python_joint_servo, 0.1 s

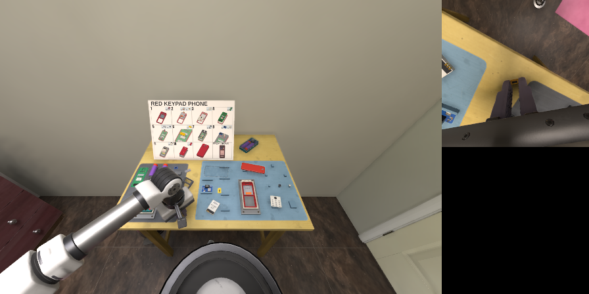R joints -104 89 96 144 96 87 97, 484 149 14, 0 0 -100, -67 74 0, 12. Torso joints 588. Base. Head 0 43. Camera 253 0 585, 73 0 -68, 0 -100 0
arm.servo_j([-1.809, 1.555, 1.681, 2.519, 1.670, 1.519, 1.697])
arm.gripper.move(0.012)
torso.move(0.588)
base.move(0.000, 0.000, 0.000)
head.move(0.000, 0.751)

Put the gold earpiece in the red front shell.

arm.servo_j([-1.800, 1.570, 1.638, 2.524, 1.627, 1.532, 1.659])
arm.gripper.move(0.010)
